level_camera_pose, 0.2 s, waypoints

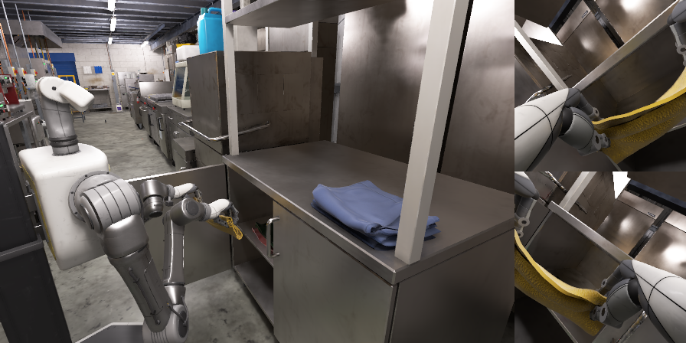R -122 551 1015, 35 86 37, 59 -51 63, 7, tips 15 32 136, 26 54 136, 4 56 137, -12 53 132. L -269 550 1170, 37 86 35, -62 51 -59, 4, tips 16 -33 135, 25 -53 135, 2 -54 136, -11 -51 131. Base. Camera 1280, -1 32 95, 100 2 0
R469638504535586537559449563007t500500500i500500500m500500500r500500500 L433638543537586535438551441004t500500500i500500500m500500500r500500500 B500500500

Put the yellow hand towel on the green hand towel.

R469643504535586536559449563000t506543482i493479490m501485492r500499500 L433643543537586535438551441000t505458482i495519490m503512493r500499500
